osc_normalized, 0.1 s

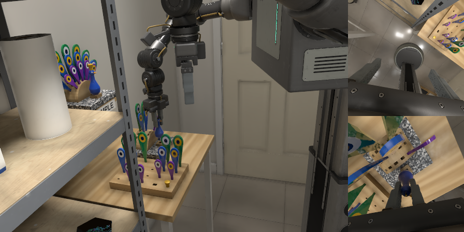R 486 -383 134, 0 0 -100, -69 -72 0, 20. L 362 138 440, 0 0 -100, 0 -100 0, 110. Base. Camera 382 836 663, 2 -93 -38, -100 1 -8

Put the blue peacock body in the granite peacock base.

[0.001, -0.003, -0.011, 0.000, 0.000, 0.000, 1.00, 0.000, 0.000, 0.000, 0.000, 0.000, 0.000, -1.00, 0.000, 0.000, 0.000]
